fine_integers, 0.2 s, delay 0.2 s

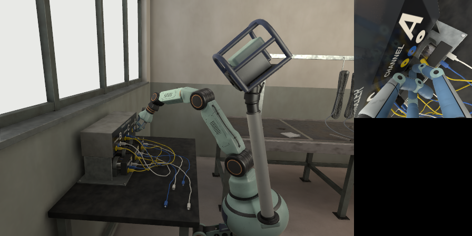R 590 -323 171, 56 0 -83, -83 0 -56, 13, tips 0 28 102, 7 3 145, -7 3 145. Base. Camera 253 1047 599, 5 -97 -24, -100 -6 3
58968,-32289,17146,-18819,18775,-5801,1258,0,2847,10183,652,290,14520,-661,298,14546,0,0,0

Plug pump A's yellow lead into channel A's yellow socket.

59845,-32275,17204,-18884,18825,-5733,926,0,2838,10189,365,232,14399,-371,238,14425,4,0,0
